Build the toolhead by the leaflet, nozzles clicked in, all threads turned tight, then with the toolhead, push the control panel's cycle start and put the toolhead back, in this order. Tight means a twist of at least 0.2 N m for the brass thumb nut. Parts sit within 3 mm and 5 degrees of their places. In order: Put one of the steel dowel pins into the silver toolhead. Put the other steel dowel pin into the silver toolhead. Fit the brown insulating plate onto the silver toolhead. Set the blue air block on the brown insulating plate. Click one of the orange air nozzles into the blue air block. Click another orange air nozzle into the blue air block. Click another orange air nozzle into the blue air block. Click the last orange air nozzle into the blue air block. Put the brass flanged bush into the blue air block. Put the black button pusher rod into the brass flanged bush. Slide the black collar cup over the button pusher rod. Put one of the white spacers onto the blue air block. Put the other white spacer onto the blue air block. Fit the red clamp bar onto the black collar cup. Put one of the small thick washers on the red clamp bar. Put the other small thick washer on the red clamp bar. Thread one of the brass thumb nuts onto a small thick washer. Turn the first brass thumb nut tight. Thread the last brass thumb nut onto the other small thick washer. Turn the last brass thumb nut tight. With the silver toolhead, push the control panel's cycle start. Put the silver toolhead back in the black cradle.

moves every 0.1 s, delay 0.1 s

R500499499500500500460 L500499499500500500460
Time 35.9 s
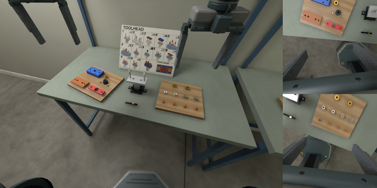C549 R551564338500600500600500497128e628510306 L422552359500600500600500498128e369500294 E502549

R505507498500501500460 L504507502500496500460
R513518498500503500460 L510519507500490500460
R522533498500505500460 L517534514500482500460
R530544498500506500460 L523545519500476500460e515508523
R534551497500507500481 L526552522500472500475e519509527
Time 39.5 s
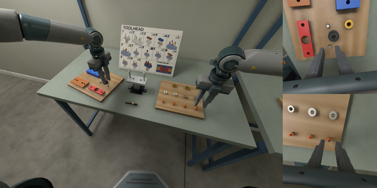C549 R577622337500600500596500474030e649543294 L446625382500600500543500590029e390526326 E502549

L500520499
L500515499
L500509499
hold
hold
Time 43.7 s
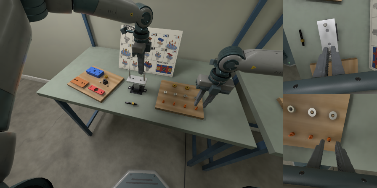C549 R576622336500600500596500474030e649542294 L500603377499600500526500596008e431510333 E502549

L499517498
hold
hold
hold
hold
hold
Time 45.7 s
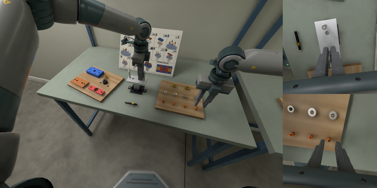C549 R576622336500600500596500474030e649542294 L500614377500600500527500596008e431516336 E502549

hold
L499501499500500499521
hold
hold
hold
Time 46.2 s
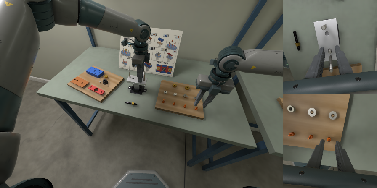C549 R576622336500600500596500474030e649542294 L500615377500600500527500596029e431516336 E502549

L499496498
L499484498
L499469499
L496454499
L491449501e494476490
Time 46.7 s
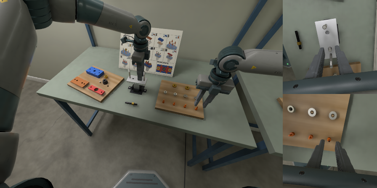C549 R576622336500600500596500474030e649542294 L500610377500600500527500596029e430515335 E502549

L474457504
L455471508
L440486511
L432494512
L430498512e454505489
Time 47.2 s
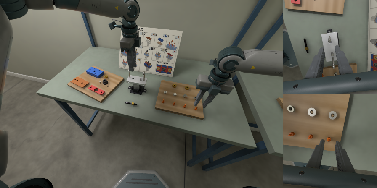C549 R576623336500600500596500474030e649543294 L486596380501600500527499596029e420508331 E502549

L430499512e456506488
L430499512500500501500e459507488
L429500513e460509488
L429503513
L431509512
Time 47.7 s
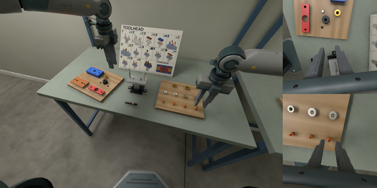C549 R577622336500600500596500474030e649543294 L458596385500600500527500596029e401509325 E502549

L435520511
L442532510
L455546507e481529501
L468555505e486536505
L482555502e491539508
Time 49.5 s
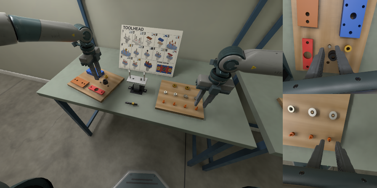C549 R577622336500600500596500474030e650543294 L432622390500600500527500596029e385528323 E502549

hold
L500510499
L499519498
L499526498
L499524499
L500520499
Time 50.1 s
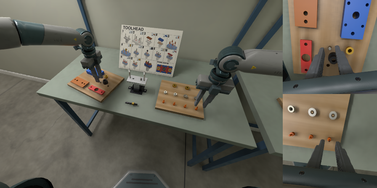C549 R577622336500600500596500474030e650543294 L432628390500600500527500596029e385531324 E502549

L500515499
L500509499500500500500
hold
hold
hold
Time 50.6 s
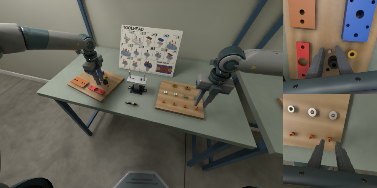C549 R577622336500600500596500474030e650543294 L432633390500600500527500596029e385535325 E502549

hold
L500499499500500500470
hold
hold
hold
hold
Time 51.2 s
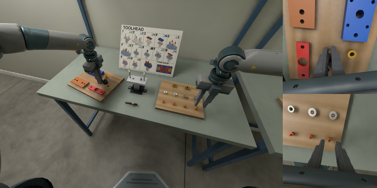C549 R577622336500600500596500474030e650543294 L432633390500600500527500596009e385535325 E502549

hold
L499494499
L499484499
L499471499
L500459498
L500449498e501475494
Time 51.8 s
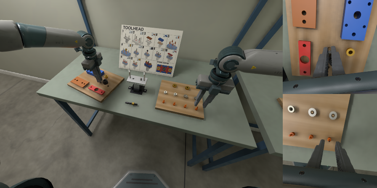C549 R577622336500600500596500474030e650543294 L432628390500600500527500596009e385533324 E502549

L500439499e503469493
L501433499
L503430498
L507430497
L513431496
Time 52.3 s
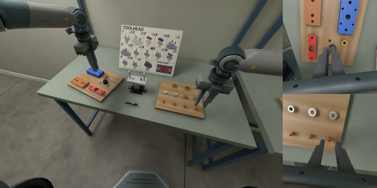C549 R577622336500600500596500474030e650542294 L432607390500600500527500596009e384521321 E502549

L523435494
L535442493e526470502
L547452491
L556463489
L563476487
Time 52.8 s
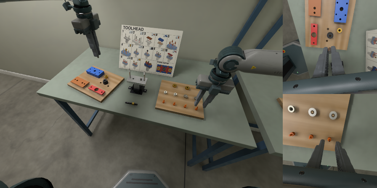C549 R577622336500600500596500474030e650543294 L442582388500600500526500596009e391509319 E502549

L567486486
L568496486e545491515
L568503486e546494515
L563512487e543499515
L555521489e538506515
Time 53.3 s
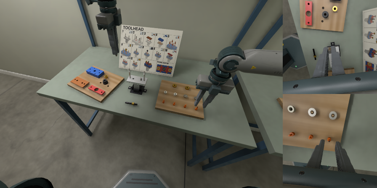C549 R577622336500600500596500474030e649543294 L471576383499600500526501596009e407503324 E502549

L544529491
L532535493
L521538495
L513540496
L507542497
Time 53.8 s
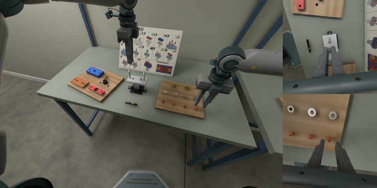C549 R577622336500600500596500474030e649542294 L487589380499600499526501596009e419506330 E502549

L503542498
L501541498e504520509
L500539498
L499530499
L499519499
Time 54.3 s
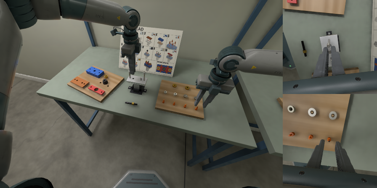C549 R577622336500600500596500474030e649542294 L488606380500600499527501596009e420514333 E502549

hold
hold
hold
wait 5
L498502498
L498506498501499500500
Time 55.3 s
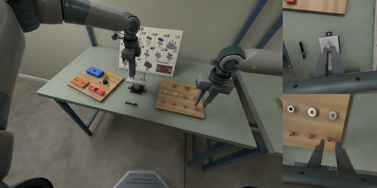C549 R577622336500600500596500474030e649542294 L488609380500600500527500596009e421516334 E502549

L498509498
L499510499
L499511499
L499511499
L499509499
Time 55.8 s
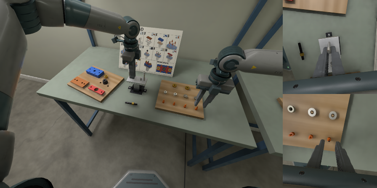C549 R577622336500600500596500474030e649542294 L488612380500600500526500597009e420518335 E502549

hold
hold
hold
hold
L499501499500500500540
L499501499500500500540
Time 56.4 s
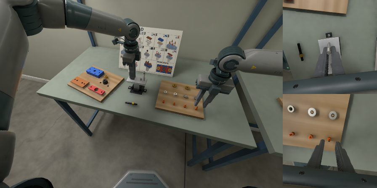C549 R577622337500600500596500474030e649542294 L488614380500600500526500597009e421519336 E502549

L499500499500500500540
L499498498500500500527
hold
hold
L497492500
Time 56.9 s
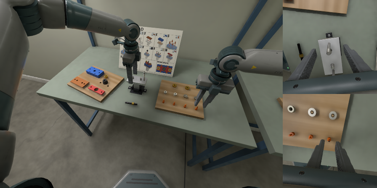C549 R577622336500600500596500474030e649542294 L488615380500600500526500597076e421519335 E502549

L493480500
L479474502500502500500
L459479503500503500500
L441489505500504500500e457498487
L431497506500505499500e451502485
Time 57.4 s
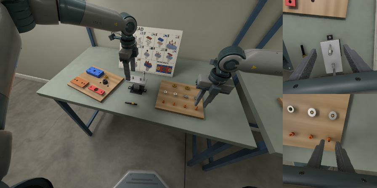C549 R576622336500600500596500474030e649542294 L483609380499600500527500596076e416516333 E502549

L428499506500505500500
L429499506500505500500
L429499506500505500500
L429499506499505500500
L428500506499505500500e460510481
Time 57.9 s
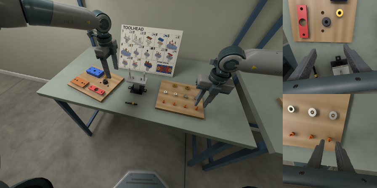C549 R577622336500600500596500474030e650542294 L456608383500600501534499594076e396517326 E502549

L428500506500505501500e463510481
L428500506500505501500e466508480
L429499506500505501500
L429500506500505500500
L429500506500505500500
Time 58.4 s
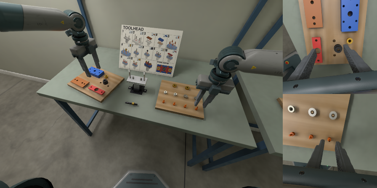C549 R577622336500600500596500474030e650543294 L427608386500600500540500591076e380521317 E502549

L432509506500505500500
L440522505500505501500e483518491
L454534503500505501500
L472538502
L486532501
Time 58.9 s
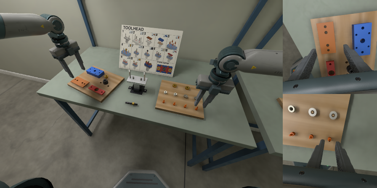C549 R577622337500600500596500474030e650543294 L402614388501600499547500588076e370528311 E502549

L495520499
hold
hold
hold
hold
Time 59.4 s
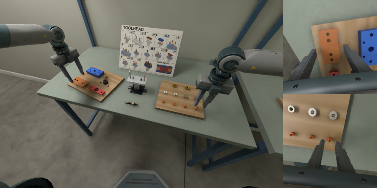C549 R577622336500600500596500474030e650543294 L398623388500600500548500588076e369532311 E502549

hold
L500499499500501500500
L501503499
L501512498
R500499499 L501518498
L500520498
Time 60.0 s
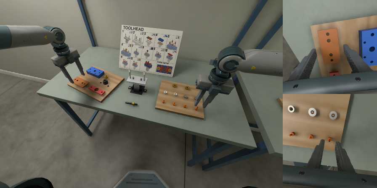C549 R577622337500600500596500474030e650543294 L398625388500600500549500587076e369533312 E502549

L500517499
L500514499
L500510499
hold
hold
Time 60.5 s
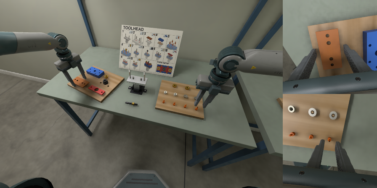C549 R577622337500600500596500474030e650543294 L398631388500600500549500587076e369537312 E502549

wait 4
L501499498
L502499498
hold
L501499499
hold
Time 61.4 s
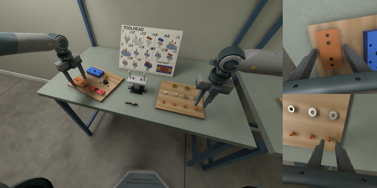C549 R577622337500600500596500474030e650543294 L398632388500600500549500587076e369537312 E502549

hold
L500499499500500500460
L500499499501500500460
L500499499501500500460
L500499499500500500490
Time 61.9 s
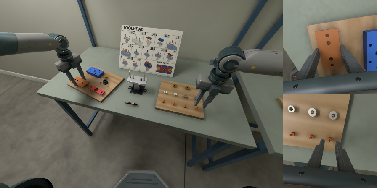C549 R577622337500600500596500474030e650543294 L399632388500600500549500587057e369537313 E502549

L500499499500500500490
L500499499500501500490
L500493499
L500483499500500500500e503490500
L501468499500499500500
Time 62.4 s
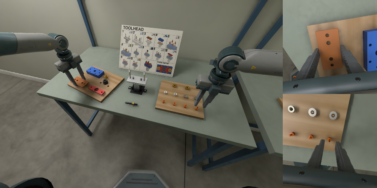C549 R577622336500600500596500474030e650543294 L398631388500600500550500587057e369537312 E502549

L503453498500498500500
L508442498500497500500
L515437497500496500500
L526439496500495500500
L538445495499495501500e518470505
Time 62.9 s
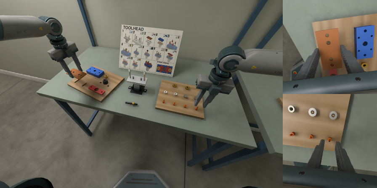C549 R577622337500600500596500474030e650542294 L400614388500600500547499588057e369528310 E502549

L549455493499495500500e523472510
L558467492499495500500
L563479492500495500500
L567488491500495500500
L568494491500496500500e535488521
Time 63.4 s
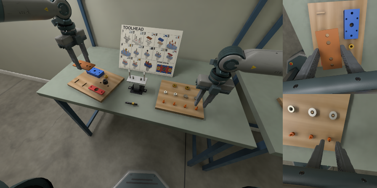C549 R577622337500600500596500474030e650542294 L422597386499600500540500592057e376517313 E502549

L569497491500496499500e537489522
L569498491500496499500e540490522
L569499491500496499500e542492522
L569499491500496500500
L568499491500497500500
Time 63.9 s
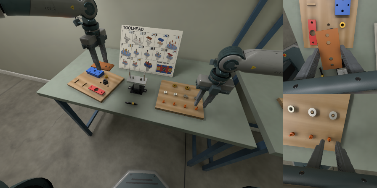C549 R577622336500600500596500474030e650542294 L450596383500600500534500594057e391512321 E502549

L568499491500497500500
L568499491500496499500e549496518
L568499491500496499500e551497517
L567499491501496499500e553496515
L561499492501497499500
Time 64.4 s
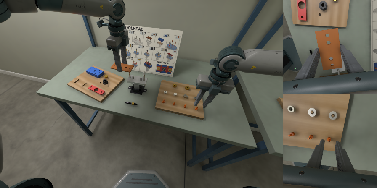C549 R577622336500600500596500474030e649542294 L477596380499600499529501596057e409510329 E502549

L552499493501497499500
L537499494500498499500
hold
L507499498
hold
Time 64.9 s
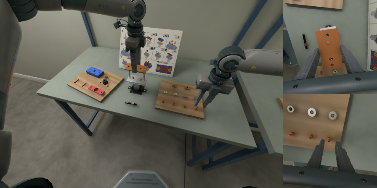C549 R576622336500600500596500474030e649542294 L494596378500600500526500597057e424509332 E502549

hold
hold
L499503499
L498506499501500500500
L497509499
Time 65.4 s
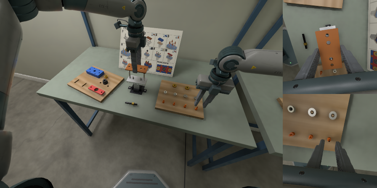C549 R577622336500600500596500474030e649542294 L495596378500600500526500597057e425509332 E502549

L497511499
L498516499
L499522499
L499527499
L499529499
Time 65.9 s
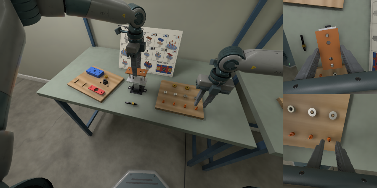C549 R577622336500600500596500474030e649542294 L494603378500600500526500597057e424512334 E502549

L499530499e505516507
L499528499
L499523499
L499518499
L499510499
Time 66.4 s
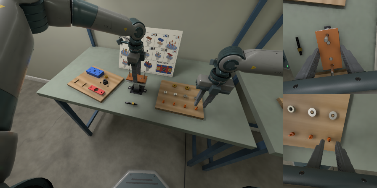C549 R577622336500600500596500474030e649543294 L494614378500600500526500597057e425518336 E502549

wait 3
L499503499
hold
L499498499
L499491499
L499482499
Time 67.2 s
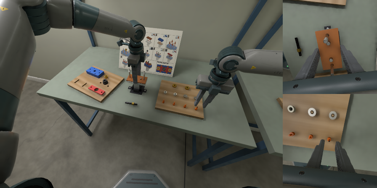C549 R577622337500600500596500474030e649543294 L494616379500600500526500597057e426519337 E502549

L499475499
L499472498
L499473498
L499474499
L499473499
